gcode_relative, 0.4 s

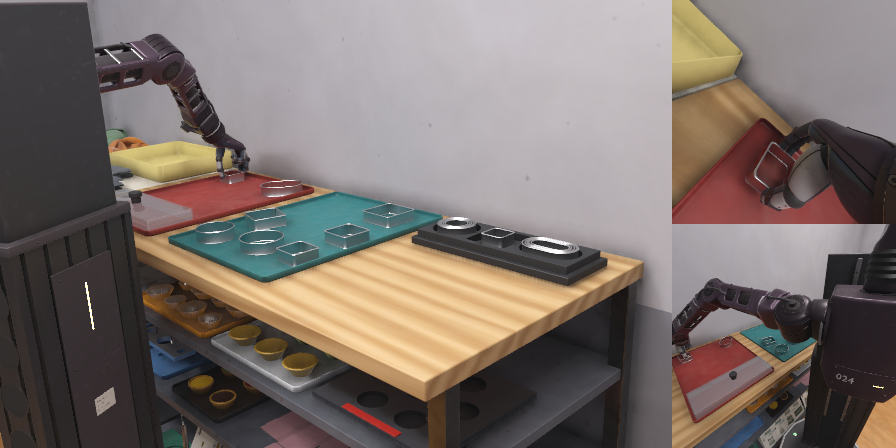R 45 -767 28, 0 0 -100, -40 -92 0, 48, tips 12 8 105, 20 68 105, 6 68 105, -8 34 54, -18 33 49. Base. Camera -1012 788 428, 42 -86 -29, -91 -42 -5

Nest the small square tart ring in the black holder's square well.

G91 G1 X-0.5 Y0.5 Z31.7 A0.0 B0.0 C0.0 S32.5
M100 (index) 0.6 -1.1 -0.4
M100 (middle) 0.0 -1.3 -0.2
M100 (ring) 0.1 -0.1 -2.7
M100 (little) -0.4 0.2 -2.6
